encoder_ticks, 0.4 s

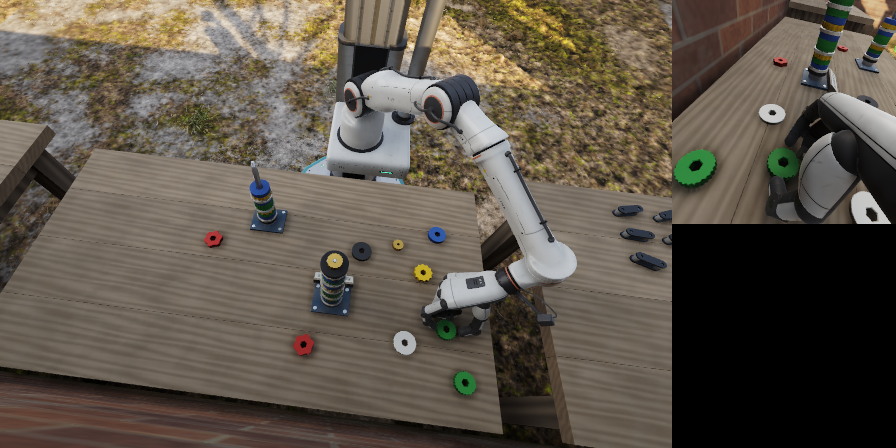R joints -37 52 63 -72 98 124, 723 276 14, 42 -4 -91, -10 -99 0, 33, tips 22 29 161, 22 104 162, 9 62 105, -14 58 93, -30 56 84. Torso joints 357. Base. Camera 922 -24 853, -49 -2 -87, -11 99 4
1623,2634,2762,1225,3163,3462,33,22,29,161,22,104,162,9,62,105,-14,58,93,-30,56,84,357,0,0,2048

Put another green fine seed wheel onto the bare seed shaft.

1623,2642,2765,1229,3151,3474,33,21,29,162,22,104,162,9,62,105,-14,58,93,-30,56,84,357,0,0,2048
